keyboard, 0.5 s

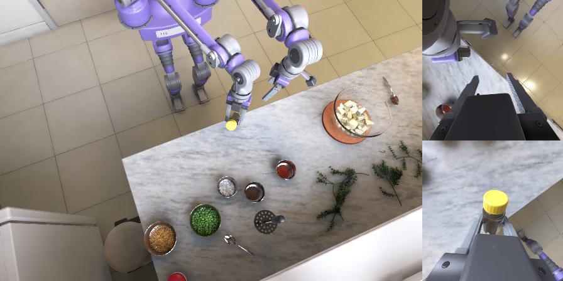R 88 950 410, -9 96 -26, -94 0 34, 42. L 209 850 489, -22 97 8, 34 0 94, 65. Camera 1008, 0 95 33, 100 0 0

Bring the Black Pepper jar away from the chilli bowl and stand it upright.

R> a1 r2 k14 q15 j3 x10 L> a22 s13 k3 e11 l6
